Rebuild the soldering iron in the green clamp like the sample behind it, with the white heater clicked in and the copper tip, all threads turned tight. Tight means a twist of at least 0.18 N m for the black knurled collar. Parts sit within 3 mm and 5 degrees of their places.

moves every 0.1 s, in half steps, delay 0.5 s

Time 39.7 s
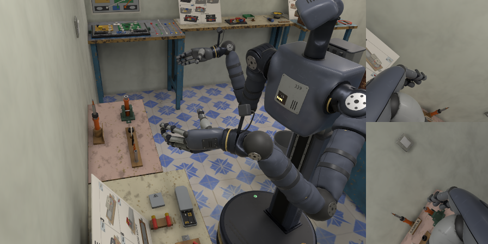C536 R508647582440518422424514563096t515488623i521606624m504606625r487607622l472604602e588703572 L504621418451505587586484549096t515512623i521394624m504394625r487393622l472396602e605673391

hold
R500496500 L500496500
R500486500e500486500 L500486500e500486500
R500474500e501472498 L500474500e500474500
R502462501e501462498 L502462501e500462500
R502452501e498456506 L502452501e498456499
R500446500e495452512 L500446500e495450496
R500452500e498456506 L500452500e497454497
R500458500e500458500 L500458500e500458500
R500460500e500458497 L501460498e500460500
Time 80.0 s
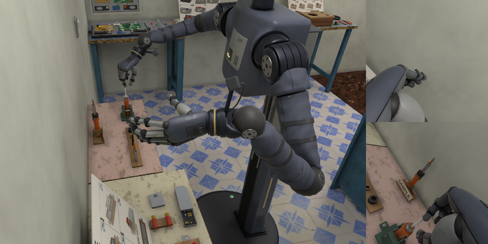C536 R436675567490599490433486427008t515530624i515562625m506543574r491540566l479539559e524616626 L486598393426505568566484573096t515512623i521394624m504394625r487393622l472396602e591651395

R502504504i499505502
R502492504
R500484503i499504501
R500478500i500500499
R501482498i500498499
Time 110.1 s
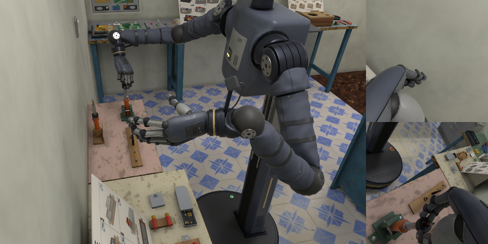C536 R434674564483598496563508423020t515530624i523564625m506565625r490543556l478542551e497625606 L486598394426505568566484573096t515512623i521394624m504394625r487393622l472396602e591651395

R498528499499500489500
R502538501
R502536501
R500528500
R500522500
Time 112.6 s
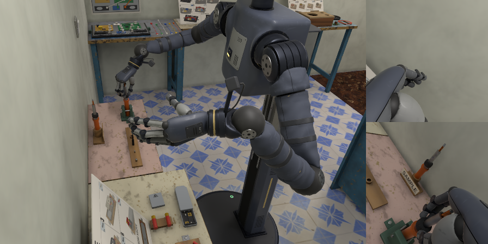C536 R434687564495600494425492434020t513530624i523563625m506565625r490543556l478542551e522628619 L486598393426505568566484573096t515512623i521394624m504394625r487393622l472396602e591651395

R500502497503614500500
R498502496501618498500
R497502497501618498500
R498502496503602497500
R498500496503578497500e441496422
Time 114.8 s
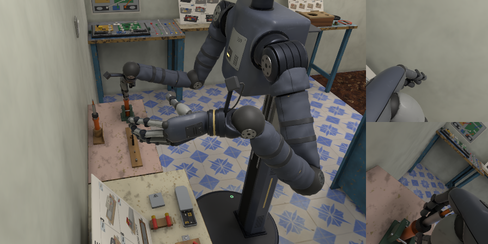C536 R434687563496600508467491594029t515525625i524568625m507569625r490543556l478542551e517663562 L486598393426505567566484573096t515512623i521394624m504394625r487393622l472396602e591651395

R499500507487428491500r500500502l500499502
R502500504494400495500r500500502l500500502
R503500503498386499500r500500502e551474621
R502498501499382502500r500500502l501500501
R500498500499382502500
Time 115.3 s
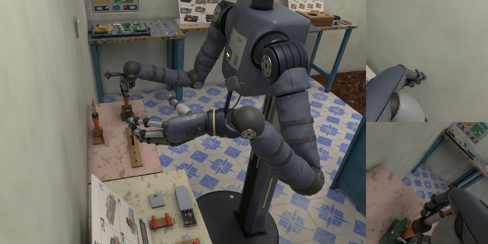C536 R434687563499600503454497589029t515525625i524568625m506569625r490541562l479539557e519663567 L486598393426505568566484573096t515512623i521394624m504394625r487393622l472396602e591651395

R500500500497382500500
R499500502497386500500r500500501
R499498504497396500500
R499498502497400500500
R499498502497402500500
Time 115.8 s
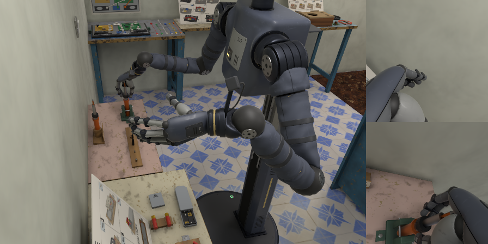C536 R434688564501600501402501519029t515525625i524568625m506569625r490540565l479539559e528658590 L486598394426505568566484573096t515512623i521394624m504394625r487393622l472396602e591651395

R497498503497402500500
R496498502497394500500
R497500500497386500500
R498500499498382499500
R498500499498382499500
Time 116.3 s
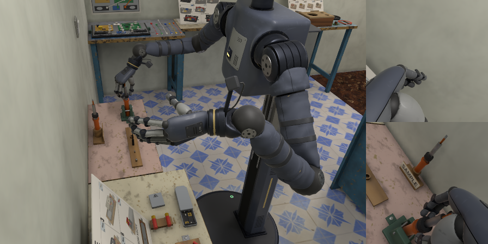C536 R434688564501600501438501422029t515525625i524568625m506569626r490540566l479539559e520636613 L486598394426505567566484573096t515512623i521394624m504394625r487393622l472396602e591651395

R497498497501382498500
R500498497501380498500
R500496497501380498500
R498498499503384500500
R500498500503404500500e461468466
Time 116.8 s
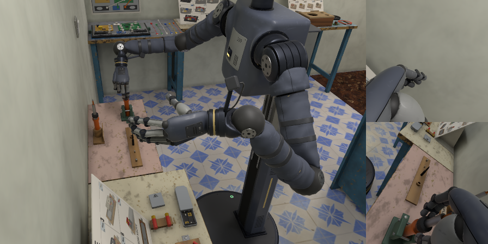C536 R434688564499600499535500407029t515525625i524568625m506569626r490540566l479539559e497633600 L486598394426505567566484573096t515512623i521394624m504394625r487393622l472396602e591651395

R500498500503428500500e472464486
R500498503503460500500
R500500500501486498500
R500500500
hold
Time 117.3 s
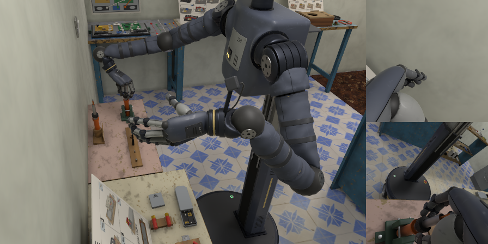C536 R433688563500600499599500483029t515525625i524568625m506569626r490540566l479539559e481625585 L486598393426505567566484573096t515512623i521394624m504394625r487393622l472396602e591651395

Rt500504500i500497500m500496500
Rt500506500i500495500m500495500
Ri500495500m500494500
Rt500505500m500494500
Rt500504499m500498499
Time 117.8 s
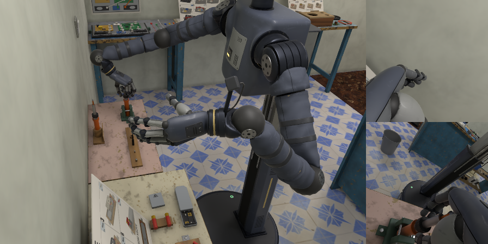C536 R433688564500600500600500501029t515525625i524568625m506569626r490540566l479539559e479623584 L486598394426505567566484573096t515512623i521394624m504394625r487393622l472396602e591651395

Rt500509497i499496498m500496497r500500497l500500498
Rt501514496i499494498m500495497
Rt501513496r500500497l501500497
R500500500500502500500i499493499m500493498r500500497
R500498500500522500500i499493498r500500497l501501497e498488511
R502498501500548500500r500500497
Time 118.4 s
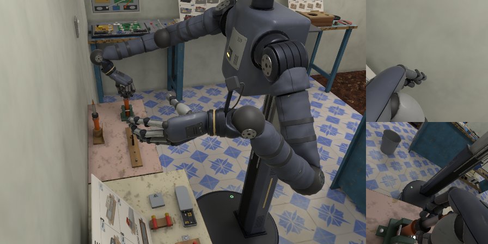C536 R433687563500600500600500501021t515528625i524565626m506564626r490540566l479539559e479623584 L486598393426505568566484573096t515512623i521394624m504394625r487393622l472396602e591651395

R502500501500578500500
R502500501500602500500r500500497l500500498
R502500501499614502500e552510574
R502500501499618502500
R502500501500620500500t502513497r499501498l500501499
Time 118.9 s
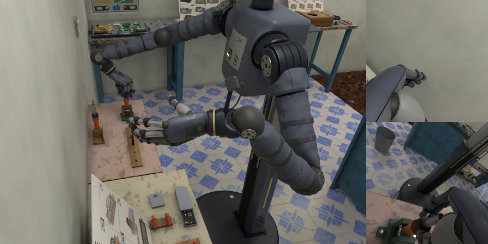C536 R433688564500600500599500489020t515530624i524564625m507564626r490540561l480540555e479622584 L486598393426505568566484573096t515512623i521394624m504394625r487393622l472396602e591651395

R502500501500618500500
R502500501499616502500
R502500501499612502500t503513496r500501499l500501499
R502498501499598502500
R502500501500582503500
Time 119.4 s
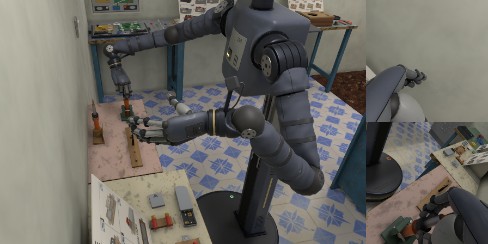C536 R433688564500600501547501411020t515529624i524564625m507564625r491540558l479540553e490624600 L486598394426505568566484573096t515512623i521394624m504394625r487393622l472396602e591651395

R503500500502574501500m499493497r500502499
R504500498500572500500e531502513
R503500497499570502500e538538499
R503500497499570502500e543570481
R501500498500576500500e539584467
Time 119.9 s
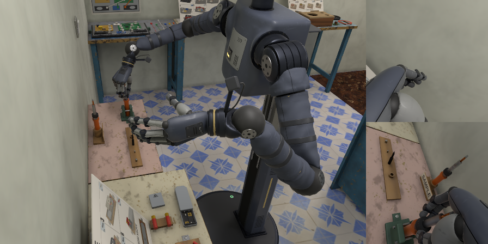C536 R434688564501600500451501413020t515530624i524564625m507564626r490542556l478542551e510620619 L486598394426505568566484573096t515512623i521394624m504394625r487393622l472396602e591651395

R501500498503594500500
R501500498503608500500
R500500500502616501500
R500498500503618500500
R498498499503620500500
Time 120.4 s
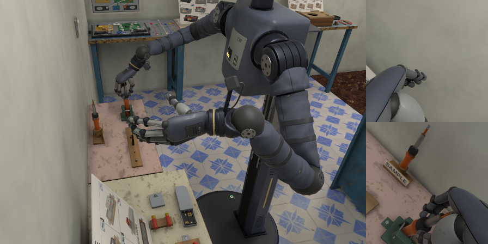C536 R434688564500600499408500461019t515530624i524564625m506564625r490543556l478542551e519624621 L486598394426505568566484573096t515512623i521394624m504394625r487393622l472396602e591651395

R500498497503614500500
R500498497501592498500e452528403
R500498497503566497500
R501498498503534497500
R501498498501512498500
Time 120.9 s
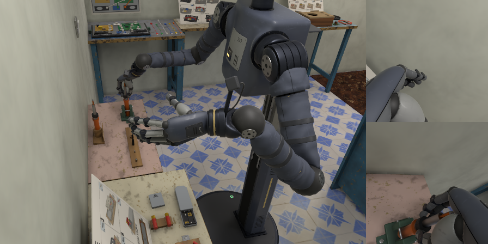C536 R434688564500600499425500566019t516529624i524564625m506563625r490543556l478542551e519652594 L486598393426505567566484573096t515512623i521394624m504394625r487393622l472396602e591651395

hold
hold
hold
hold
hold
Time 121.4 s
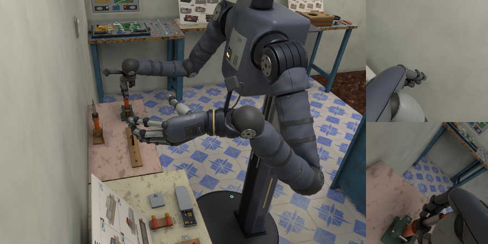C536 R434688563500600500467500594019t516530624i524564625m506564625r490543556l478542551e511656579 L486598393426505567566484573096t515512623i521394624m504394625r487393622l472396602e591651395

hold
Rt501509498i499496499m500495498
R501498498t500503500i500499500m500499500
Rt500499500i500501500m500501500
Rt500498500i500502500m500502500
Rt500497500i500503500m500503500
Rt500497500
hold
Rm500501500r500499502l500499501
Rr500498506l500498505
Ri499501500r500498504l500499504
R500500500500494500500r500497504l500499503
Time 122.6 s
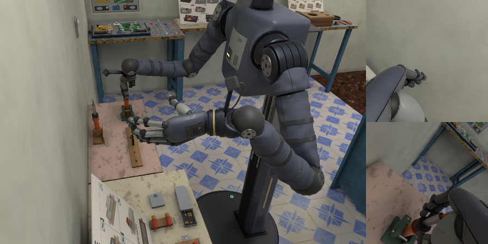C536 R434688563500600500467500594024t515527624i524567625m506567626r490543556l478542551e511656578 L486598393426505568566484573096t515512623i521394624m504394625r487393622l472396602e591651395

R500500500500472500500r500498504l500500502
R502500501500446500500t500499500
R502498504500416500500l501500502e539474589
R502500504500394500500r500500502
R502500501499384502500l500500502
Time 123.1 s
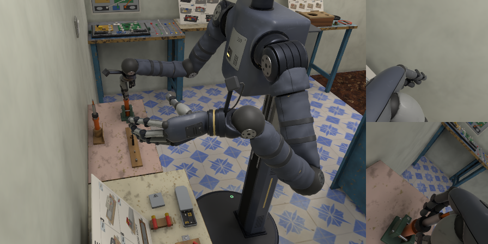C536 R434688563500600500467500594028t515525624i524568625m506569626r490541560l478540555e511656578 L486598393426505567566484573096t515512623i521394624m504394625r487393622l472396602e591651395

R500498500497384500500r500501501l500500502e531418614
R500496500497386500500r500501501
R500498500497390500500
R500498500497404500500l501499500
R499496502497418500500e467414541
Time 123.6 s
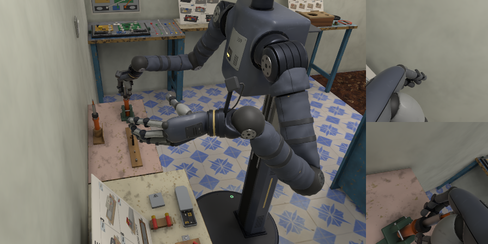C536 R434688563501600501420500560029t515525624i523569625m506569626r490539564l479540557e519651595 L486598393426505568566484573096t515512623i521394624m504394625r487393622l472396602e591651395

R499498502497426500500e458418527
R496498507499430502500e461442511
R495498506499430502500e470482495
R496498502497428500500
R498498499497420500500
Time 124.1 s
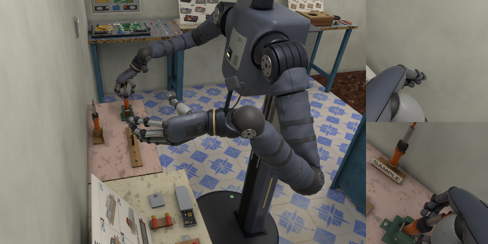C536 R434688563501600501407501464029t515525624i523569625m506569626r490540566l479539559e521629618 L486598394426505568566484573096t515512623i521394624m504394625r487393622l472396602e591651395

R498498499498406499500
R498500499500392500500
R498500499500384500500
R498500499500382500500
R498500499501380498500
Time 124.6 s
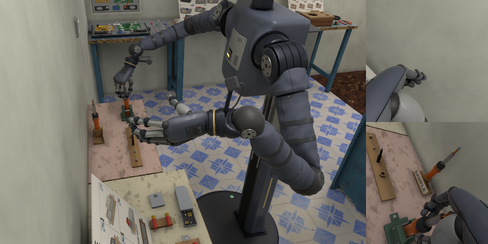C536 R434688564500600501449501414029t515525624i523569625m506569626r490540566l479539559e511619620 L486598394426505567566484573096t515512623i521394624m504394625r487393622l472396602e591651395

R498498499503380500500
R498498499503382500500e436478424
R499498502503390500500
R499498502503412500500e468474464
R499500502503442500500
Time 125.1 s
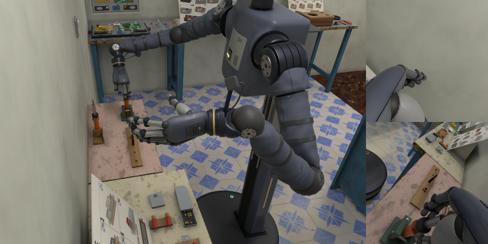C536 R434688564499600499543499410029t515525624i523569625m506569626r490540566l479539559e494625603 L486598394426505567566484573096t515512623i521394624m504394625r487393622l472396602e591651395

R500500503503472500500e488484492
hold
hold
hold
hold
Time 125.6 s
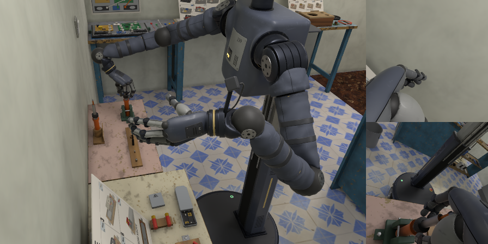C536 R433687563500600499599500488029t515525624i523569625m506569626r490540566l479539559e479621586 L486598393426505567566484573096t515512623i521394624m504394625r487393622l472396602e591651395

hold
R499502502
hold
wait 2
Rt500504500i500495500m500494499
hold
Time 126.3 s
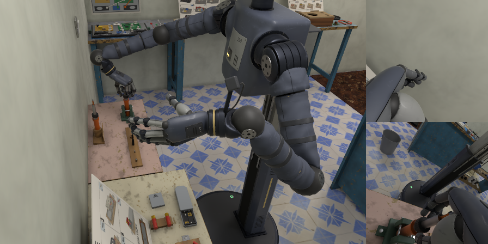C536 R433687563500600500600500500029t515525624i523569626m506569626r490540566l479539559e478619585 L486598393426505568566484573096t515512623i521394624m504394625r487393622l472396602e591651395

Rt500504500i500494500m500494500
Rt500504500i500499500m501500500
Rt500503499i500497499m500498499
Rt500508498i499495499m500496498r500500498l500501498
Rt501512496i499493498m500493497r500500497l500500497
Rt501510497i499494498m500494497
Rt501509498m500495498r500500497l501500498
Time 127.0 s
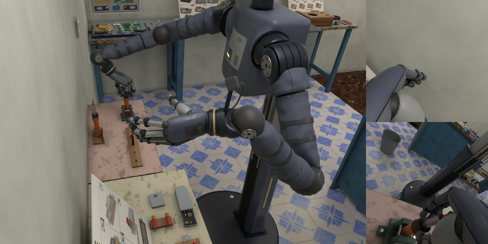C536 R433688564500600500600500500023t515528625i524565626m506565626r490540566l479539559e478619585 L486598393426505568566484573096t515512623i521394624m504394625r487393622l472396602e591651395

Rr500500497l501501498
R500500500500508500500l501501498
R500500500500530500500r500500497l500500498
R500500500500560500500
R502500501500590500500r500500497l500500498
R502500501500608500500
R502500501499616502500t502508498i499496499r499501498l500501498e558508582
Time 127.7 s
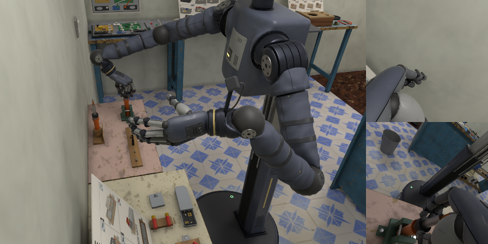C536 R433688563500600500600500500021t515529624i524564625m506564625r491540561l479540555e478619585 L486598393426505568566484573096t515512623i521394624m504394625r487393622l472396602e591651395

R502500501499618502500t502509498
R502500501500618500500t502511497i499495499m500495498l500501499
R502500501500616500500r500502499l500501499
R502500501499614502500t503511497m499494498e578468578
R502500501499606502500
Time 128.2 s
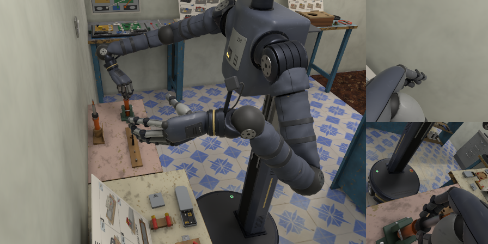C536 R433688564500600500574500433020t515529624i524564625m506564625r491540558l479540552e484621593 L486598394426505568566484573096t515512623i521394624m504394625r487393622l472396602e591651395

R502498501499588502500
R503500500500572503500
R501500498500564503500
R501500498500562500500e519490514
R501500498500562500500t501506499i499495499m501496499r500501499e526518507
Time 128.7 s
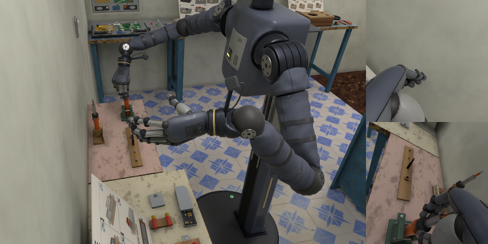C536 R434688564501600501477501403020t515530624i524564625m506564625r490542556l478541551e503619615 L486598393426505568566484573096t515512623i521394624m504394625r487393622l472396602e591651395

R503500497500564500500e530540499
R503500497500566500500t501509498i499495498m500495498e532560488
R503500497500580500500t501511497i499494498m500494497e537596466
R501500498500602500500t502511497
R502500501502616501500
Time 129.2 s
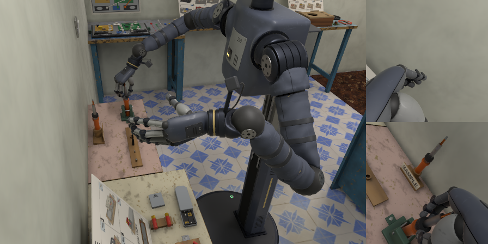C536 R434688564501600500423501437020t516530624i524564626m505564625r490542556l478541551e512612623 L486598393426505568566484573096t515512623i521394624m504394625r487393622l472396602e591651395

R500500500503620500500t503510497
R498500499501620498500
R500500497501618498500
R501500498501602498500
R501498498503578497500
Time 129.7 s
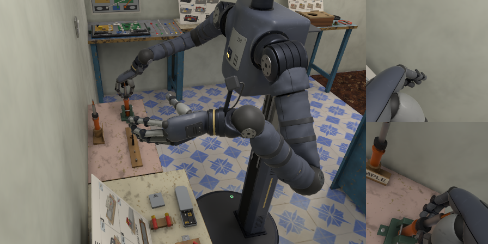C536 R434688564500600499400500508020t515530624i524564625m506565625r490543555l478541551e520631617 L486598394426505568566484573096t515512623i521394624m504394625r487393622l472396602e591651395

R503498497503546497500i499496499m499495499
R503498497501518498500t501507498i500497499m499497499
Rm500496499
hold
R501500498t500506499
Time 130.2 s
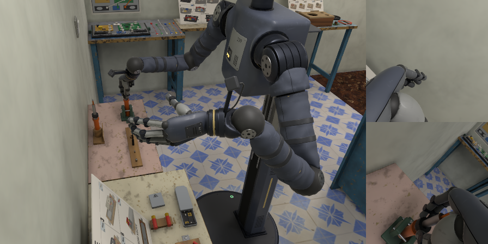C536 R434688564499600499454500589020t516529624i524563625m507564625r490543555l478541551e512652589 L486598393426505567566484573096t515512623i521394624m504394625r487393622l472396602e591651395

Rt500503500i499498500m500498500
Rt500499500i500501500m499500500
Rt500498500i500502500m499502500
Rt500497500i500503500m500503500
hold
Rt500499500m500501500
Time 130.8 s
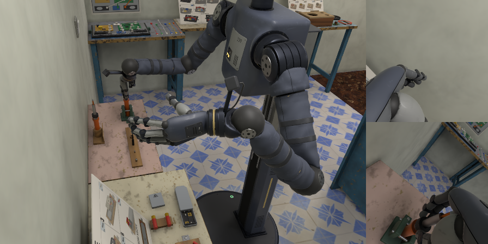C536 R434688563500600500467500594021t516529624i524564625m506565625r490543555l478541551e509654583 L486598394426505568566484573096t515512623i521394624m504394625r487393622l472396602e591651395

Rt500499500i500501500m500501500r500498504l500499503
Rr500499503
Rr500498507l501498506
Rr500499504l500499503
R500500500500482500500
R500500500500458500500r500500502l500500502e518486547
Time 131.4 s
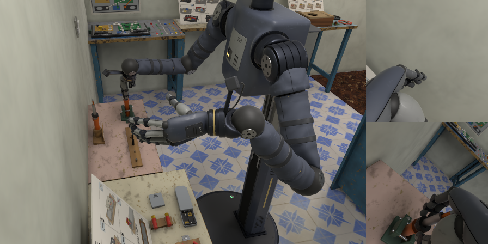C536 R434688563500600500467500594027t516526624i524568626m506568626r490543556l478541551e509654583 L486598393426505568566484573096t515512623i521394624m504394625r487393622l472396602e591651395

R500498503500428500500t499499501r500499503
R502500504500402500500r500500502
R503500503500386500500t499500500r500500502l500500502e544434615
R502498501497382500500
R500498500497382500500l501500501
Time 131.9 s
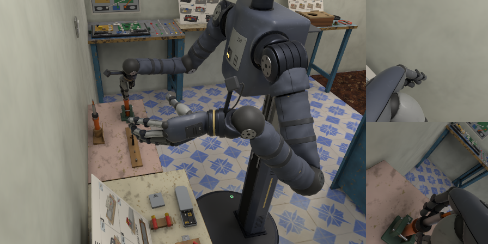C536 R434688563500600500458500591028t516526624i524568626m506568626r490541562l478539556e510653584 L486598393426505568566484573096t515512623i521394624m504394625r487393622l472396602e591651395

R501498498497384500500e503396579
R500498500497398500500e486400559
R497496503496420502500e476416537
R497498503497434500500e470434519
R497498503499436502500e469450508
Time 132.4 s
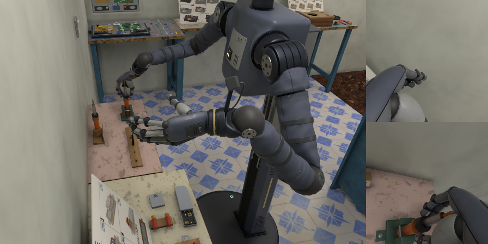C536 R434688564501600501402501519028t515525624i524568626m506568626r490540566l478539559e519640609 L486598394426505568566484573096t515512623i521394624m504394625r487393622l472396602e591651395

R497498503499436502500
R497498503499434502500
R498500499498432499500
R497498500498426499500
R498500499500410500500
